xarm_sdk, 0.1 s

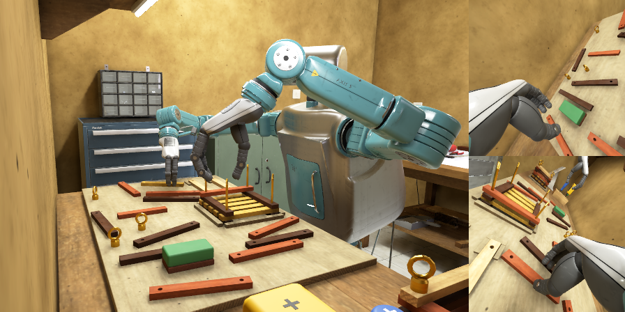R 585 -111 66, 0 0 -100, 25 97 0, 34, tips 15 22 124, 21 72 125, 4 72 125. L 587 380 198, 0 0 -100, -97 24 0, 36, tips 15 -21 124, 21 -72 125, 4 -72 125. Base. Camera 788 960 338, -35 -92 -18, -93 36 1
right.set_servo_cartesian([584.9, -110.6, 66.3, 179.8, -0.1, 165.7])
right.set_gripper_position(304)
right.move_thumb(15.0, 22.2, 124.3)
right.move_index(20.9, 71.6, 125.0)
right.move_middle(4.3, 71.5, 124.8)
left.set_servo_cartesian([587.4, 379.8, 197.9, 179.9, 0.2, -103.8])
left.set_gripper_position(318)
left.move_thumb(15.1, -21.3, 124.2)
left.move_index(21.0, -72.1, 125.2)
left.move_middle(3.9, -72.4, 125.3)
base.move(0.0, 0.0, 0.0)

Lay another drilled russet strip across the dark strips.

right.set_servo_cartesian([584.9, -110.6, 59.9, 179.8, -0.1, 165.7])
right.move_thumb(15.2, 21.9, 124.3)
right.move_index(20.8, 71.6, 125.0)
right.move_middle(4.3, 71.6, 124.8)
left.set_servo_cartesian([587.7, 379.6, 197.5, 179.9, 0.2, -103.8])
left.move_thumb(15.0, -21.2, 124.2)
left.move_index(20.9, -71.9, 125.1)
left.move_middle(3.9, -72.0, 125.3)
base.move(0.0, 0.2, 0.0)
